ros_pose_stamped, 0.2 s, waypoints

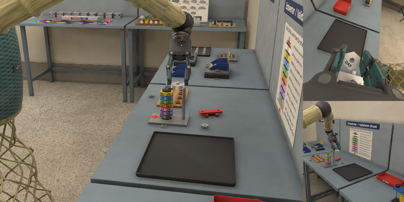R 803 -38 210, -5 -67 -74, -100 8 0, 47. Base. Camera 799 -1257 591, -7 93 -36, 100 7 -1
pose: {position: {x: 0.8035, y: -0.0377, z: 0.2101}, orientation: {x: 0.632, y: -0.686, z: 0.246, w: 0.264}}
gripper: {position: 0.0466}
base: {forward: 0.0000, left: 0.0000, turn_left: 0.000}

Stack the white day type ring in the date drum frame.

pose: {position: {x: 0.7800, y: 0.0157, z: 0.2164}, orientation: {x: 0.622, y: -0.695, z: 0.243, w: 0.268}}
gripper: {position: 0.0370}
